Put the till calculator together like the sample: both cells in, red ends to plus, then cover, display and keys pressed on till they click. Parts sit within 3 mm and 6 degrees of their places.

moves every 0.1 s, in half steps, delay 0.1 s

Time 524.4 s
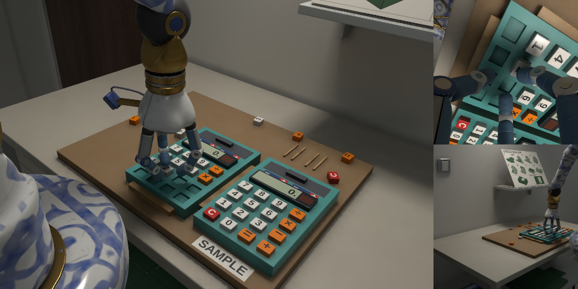C532 R482596381500600500566500575029t500478647i520511647m481511647e448464353

R500520498
R500496496
R500472496i502502503
R500472498
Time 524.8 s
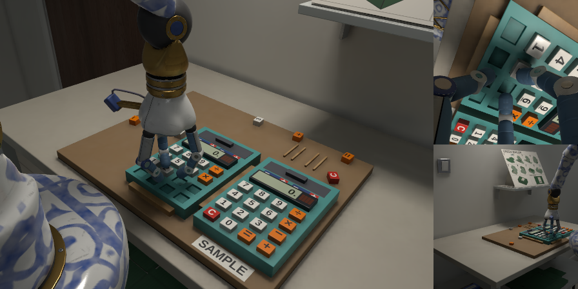C532 R482596381499600501566500575028t500478647i519511646m481511647e449465354

R500486500
Ri500499500
hold
R502498502500498500500
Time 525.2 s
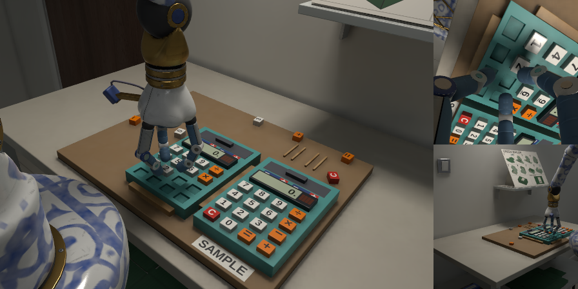C532 R482593381499600500566500575029t500478647i520512647m481511647e447463351

R512498517500488500500
R527498537500472500500
R548498565500450500500
R565500587500434500500e533534555
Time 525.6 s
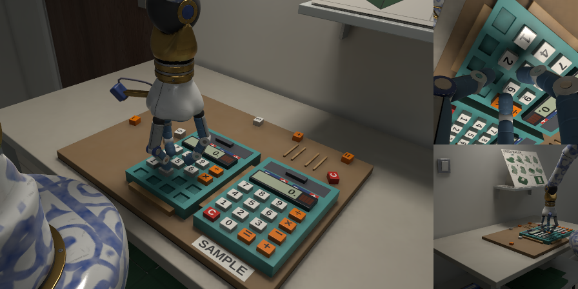C532 R485593385499600500558501582029t500478647i520511647m481511647e449465353

R572500596500426500500e541542558
R574500598502422500500e549546553
R574500598502422500500
R574500598502424500500
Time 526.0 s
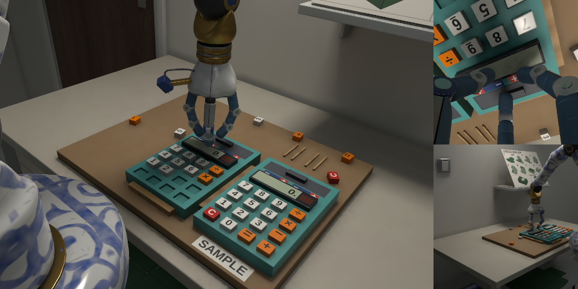C532 R502592408499600499500501600029t500478647i520511647m481511647e458474365

R572500598502424500500
R572500598502424500500
R574500600502422500500
R570504594502426500500
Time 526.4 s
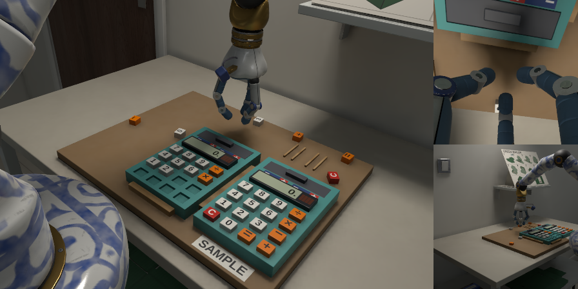C532 R517592430499600498445501584029t500478647i520511647m481511647e471488375

R555514574502444500500
R536522548504462498500
R517516524504480498500
hold
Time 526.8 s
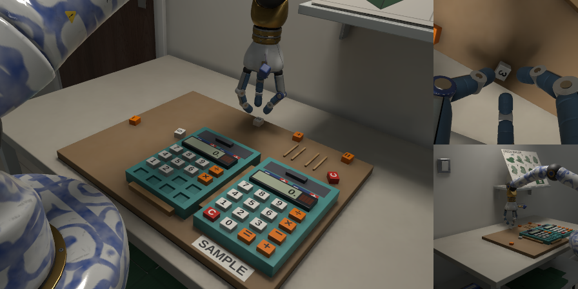C532 R528595444500600499418501557029t500478647i520511647m481511647e482506382

R500500502
hold
R500502500
R500518502500502500500
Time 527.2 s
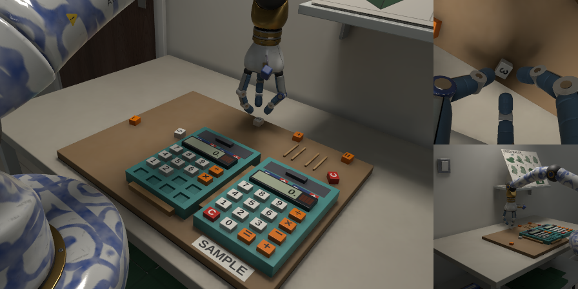C532 R528596444500600500418500557029t500478647i520511647m481511647e482508382

R500534502500504500500
R500536502
R500524500
R500512500
